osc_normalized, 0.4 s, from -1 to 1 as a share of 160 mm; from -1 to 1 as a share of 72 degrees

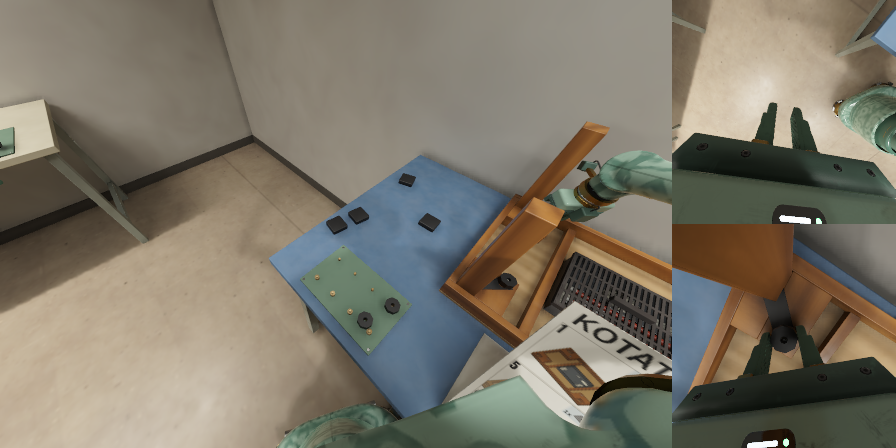R 444 -698 70, 25 -9 -96, -32 -95 0, 35. L 555 383 358, 21 5 -98, -67 -72 -18, 21. Base. Head -15 50. Camera 195 -20 546, 62 -17 -77, -26 -97 0

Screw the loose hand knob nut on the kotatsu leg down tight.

[0.004, 0.006, -0.002, 0.006, 0.007, -0.710, 0.55, 0.000, 0.000, 0.000, 0.000, 0.000, 0.000, 0.63, 0.000, 0.000, 0.000, 0.000, 0.000]
